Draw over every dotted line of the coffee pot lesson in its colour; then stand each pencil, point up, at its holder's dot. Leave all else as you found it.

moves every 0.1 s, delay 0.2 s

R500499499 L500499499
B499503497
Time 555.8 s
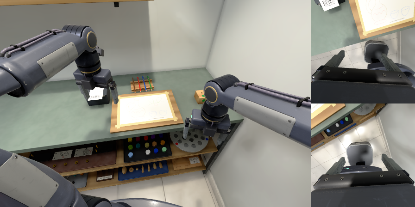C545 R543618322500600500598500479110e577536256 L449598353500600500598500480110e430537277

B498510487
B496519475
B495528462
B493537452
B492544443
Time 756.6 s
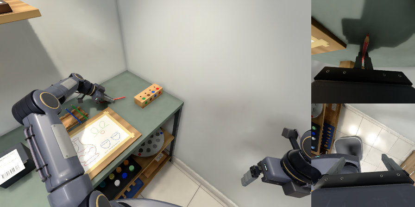C545 R581618282500600500598500479110e583545205 L436654411557579522465500594006e413580325

L499498499496499510500
hold
L499501499499500502500
hold
hold
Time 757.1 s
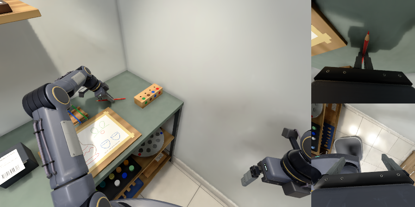C545 R581618282500600500598500479110e583545205 L436653411543589516465500594006e421576328

hold
hold
L500493499
L500485499500500501500
L502479499500501502500
L502478498499503504500e505495499
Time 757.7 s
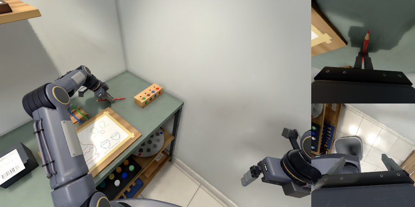C545 R581618282500600500598500479110e583545205 L436652411542589516465500594006e422576328

L502478498497507509500
L503479498496510514500
L506478498495513518500
L507476498496514520500
L510476498497515521500
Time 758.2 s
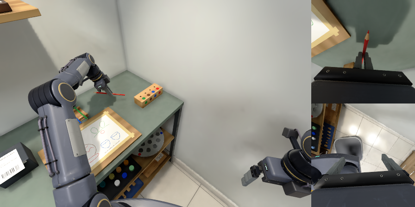C545 R581618282500600500598500479110e583545205 L437640410528596507477499597006e427572328

L512476499498516521500
L515476500500516521500
L517476501501516521500
L520477502502516519500
L523478503503516518500
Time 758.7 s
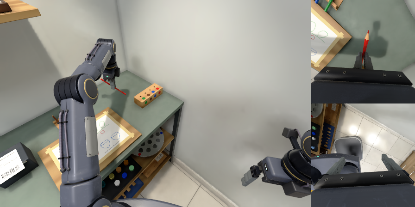C545 R581618282500600500598500479110e583545205 L443627410489599501506499600006e444569331

L526479503504517518500
L529479504505518517500
L533480505506520516500
L537482505507521514500
L542484506508522512500
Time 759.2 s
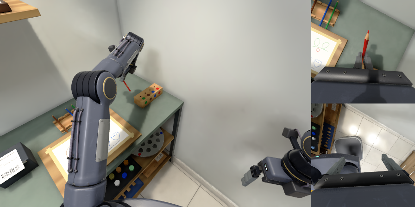C545 R581618282500600500598500479110e583545205 L457616413460590517538500592006e460562327

L543488506508522510500
L546493507507524508500
L546497506506525506500
L546503506505525504500e504494493
L544509505504525502500
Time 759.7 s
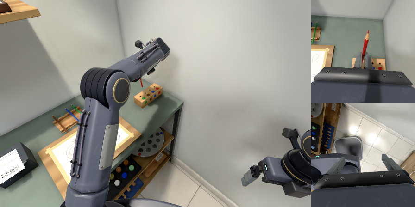C545 R581618282500600500598500479110e583545205 L481610416456577547574500568006e471556320

L536514504503523501500
L528516503502519501500
L519515501501512500500
L513514500
L506508500500501500500
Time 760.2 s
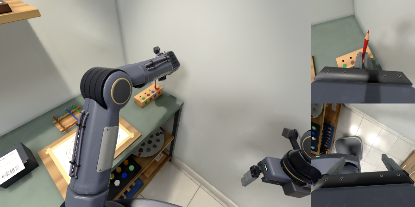C545 R581618282500600500598500479110e583545205 L501616419476572565594500533006e473554317

hold
hold
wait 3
L498499499
hold
L498499499
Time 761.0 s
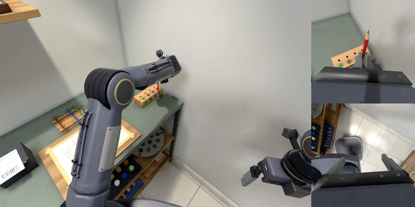C545 R581618282500600500598500479110e583545205 L504619419478572566595500531006e474555318

hold
hold
L498499503504501501500
L496499508509501502500
L496499511513500504500
L495500511516500505500
